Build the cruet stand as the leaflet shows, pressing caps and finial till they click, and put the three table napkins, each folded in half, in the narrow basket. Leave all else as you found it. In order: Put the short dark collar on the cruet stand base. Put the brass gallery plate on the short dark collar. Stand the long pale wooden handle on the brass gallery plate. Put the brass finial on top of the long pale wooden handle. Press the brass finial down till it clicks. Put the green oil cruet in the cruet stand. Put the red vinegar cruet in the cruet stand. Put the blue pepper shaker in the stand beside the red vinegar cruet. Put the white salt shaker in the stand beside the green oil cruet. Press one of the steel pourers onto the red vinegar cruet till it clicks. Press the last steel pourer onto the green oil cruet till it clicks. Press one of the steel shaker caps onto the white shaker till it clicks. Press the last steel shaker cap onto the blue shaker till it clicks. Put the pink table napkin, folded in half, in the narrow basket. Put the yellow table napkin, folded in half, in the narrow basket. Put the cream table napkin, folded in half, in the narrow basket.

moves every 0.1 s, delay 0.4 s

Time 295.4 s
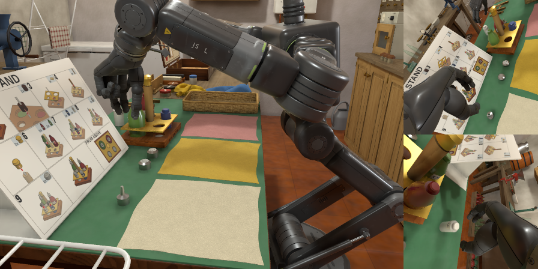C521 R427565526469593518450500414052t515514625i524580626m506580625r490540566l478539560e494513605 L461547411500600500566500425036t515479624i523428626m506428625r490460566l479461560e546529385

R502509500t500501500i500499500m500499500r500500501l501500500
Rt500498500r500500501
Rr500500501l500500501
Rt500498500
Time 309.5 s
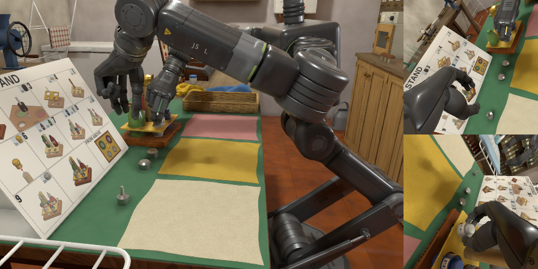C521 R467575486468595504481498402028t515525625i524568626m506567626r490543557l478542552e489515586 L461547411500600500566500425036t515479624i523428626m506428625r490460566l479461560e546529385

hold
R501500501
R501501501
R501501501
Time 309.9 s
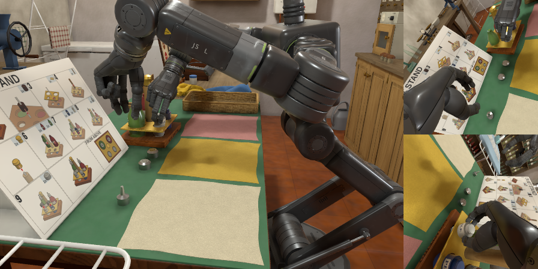C521 R467575486468595504481498402028t515524625i524568626m506567626r490543557l478542552e489515586 L461547411500600500566500425036t515479624i523428626m506428625r490460566l479461560e546529385

hold
R501501501
hold
R501499501
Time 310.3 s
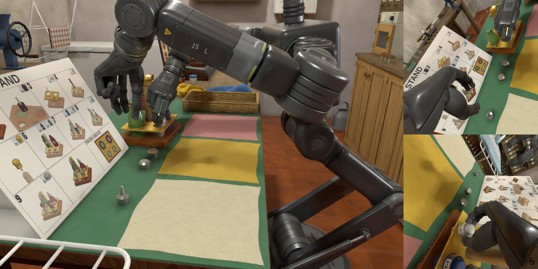C521 R467576486469595504481498402028t515524625i524567626m507567625r490542557l478542552e489516586 L461547411500600500566500425036t515479624i523428626m506428625r490460566l479461560e546529385

hold
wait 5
Rt502508498m499498499
R500499501
R499499501
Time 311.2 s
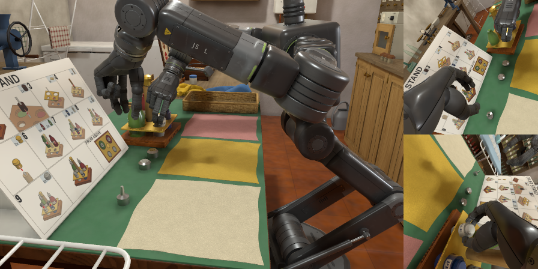C521 R467576486469595504481498402028t514524625i524567626m507567625r490542557l478542552e489516585 L461547411500600500566500425036t515479624i523428626m506428625r490460566l479461560e546529385

R498499501
R498499501
R498500501
R498501501
hold
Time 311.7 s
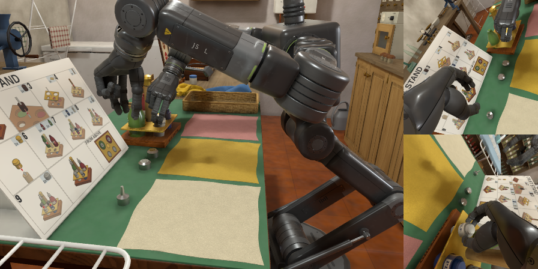C521 R467576486469595504481498402028t515524624i524567626m506567625r490542557l478542552e489516585 L461547411500600500566500425036t515479624i523428626m506428625r490460566l479461560e546529385

hold
hold
hold
Rt500505499i499496499m500499500
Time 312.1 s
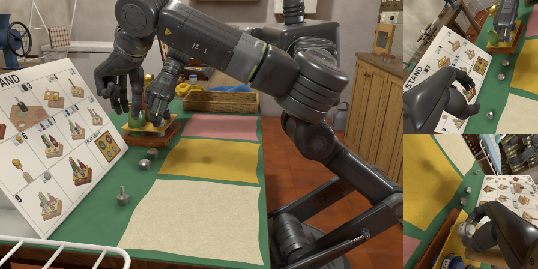C521 R466576486469595504481498402028t515524624i524567626m506567625r490542557l478542552e489516585 L461547411500600500566500425036t515479624i523428626m506428625r490460566l479461560e546529385

Rt500502500i500499500
Rt500499500i500501500m500501500
Rt500499500i500501500m500502500
Rt500498500i500502500m500503500
Rt500498500i500503500m500503500
Rt500494500i500507500m500506500r500499502l500499501
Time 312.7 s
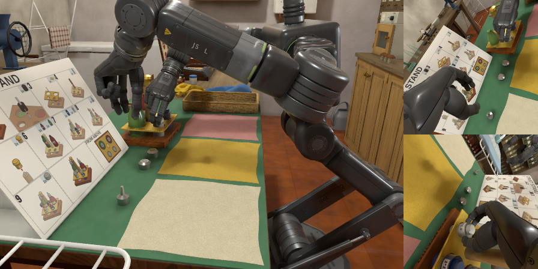C521 R466576486469595504481498402029t515524625i524568626m506567625r490542557l478542552e489516585 L461547411500600500566500425036t515479624i523428626m506428625r490460566l479461560e546529385

Ri500508500m500507500r500499504l501498503
Ri500505500m500506500l500499502
Rl501498503
Rr500500502l501498503
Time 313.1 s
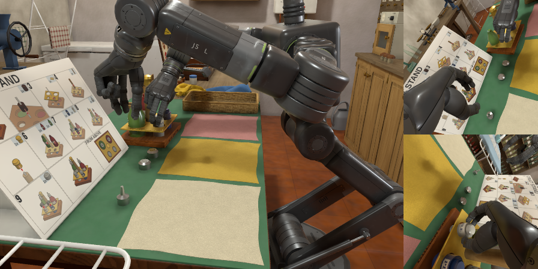C521 R466576486469595504481498402034t515521625i524570626m506570625r490542557l478542552e489516585 L461547411500600500566500425036t515479624i523428626m506428625r490460566l479461560e546529385

Rr500500502l501498503
Rr500500502l500500502
Rr500500502l500500502
Rr500500502
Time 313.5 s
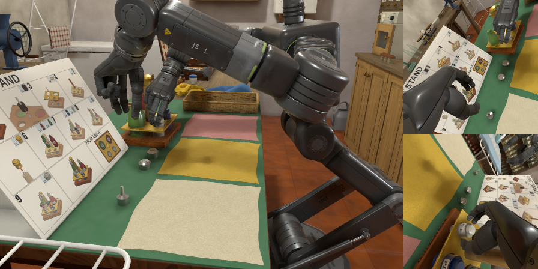C521 R466576486469595504481498402046t515516625i524577626m506577625r490541561l478540555e489516585 L461547411500600500566500425036t515479624i523428626m506428625r490460566l479461560e546529385

Rr500500502l501500501
Rl500501501
R501498501r500499501
R502494501r500499501
R503488501
R505480501
R508474502500502500500
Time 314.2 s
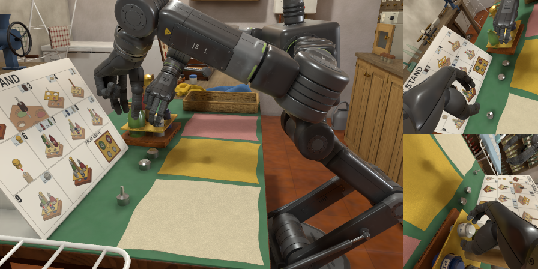C521 R466576486469595504481498402046t515516625i524577626m506577625r490541565l479538559e489516585 L461547411500600500566500425036t515479624i523428626m506428625r490460566l479461560e546529385

R515472505500505500500
R520472507501508500500
R520477512501511498500e506479502
R517482517500512497500e507481507
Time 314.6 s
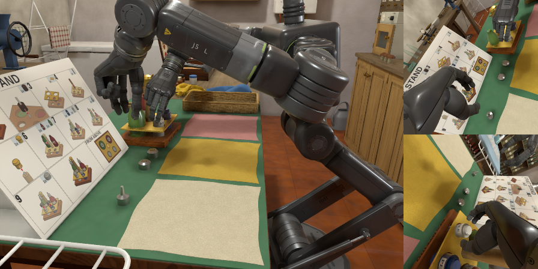C521 R466572486469595504481498402046t515516625i524577626m506577625r490540566l478539559e489514586 L461547411500600500566500425036t515479624i523428626m506428625r490460566l479461560e546529385

R512488523498513496500
R507491528497513496500
R505494530498513495500
R505494531498514495500
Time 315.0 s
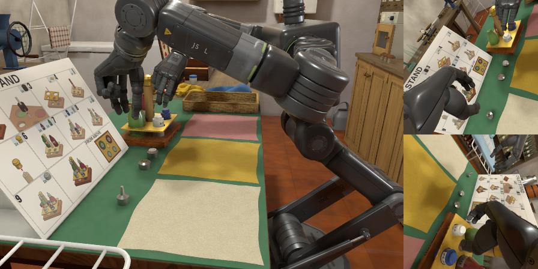C521 R474561489470595508470499405046t515516625i524577626m506577625r490540566l478539559e491505587 L462547411500600500566500425036t515479624i523428626m506428625r490460566l479461560e546529385

R506495530497514495500
R505495530497514495500e510498523
R502496529498514495500e510498522
R497498528498514496500e510498520
